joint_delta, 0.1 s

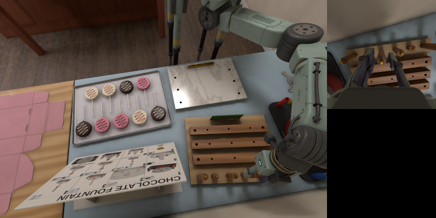R joints -32 105 87 66 -99 -87 -20, 898 -35 117, 20 -6 -98, -26 -97 0, 36. Torso joints 584. Base. Camera 864 -314 694, -40 3 -92, 15 99 -4

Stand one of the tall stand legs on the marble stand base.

R499497500502503502498500 B500500500
